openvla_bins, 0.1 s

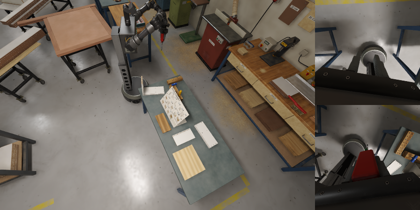R 67 -873 1697, -4 47 88, 82 52 -24, 42. L 71 -1063 2014, -4 47 88, 15 87 -46, 35. Base. Camera 1575, 4 -48 -88

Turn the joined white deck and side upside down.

128 129 128 129 128 130 75 128 128 128 128 128 128 81 128 128 120
